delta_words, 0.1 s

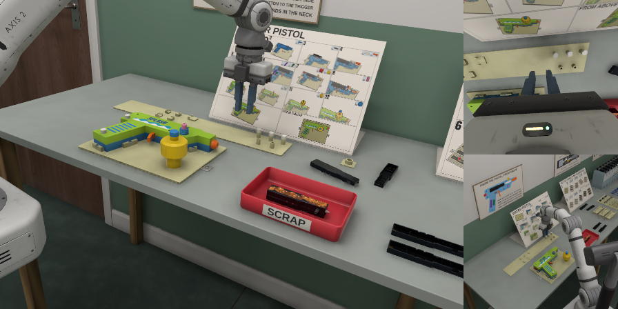R 55 318 923, -1 100 0, 88 1 -47, 22. Base. Camera 397, 3 44 90, 100 -8 0

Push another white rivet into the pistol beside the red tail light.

R right 37 down 18 away 3 tipaway 0 B500500500
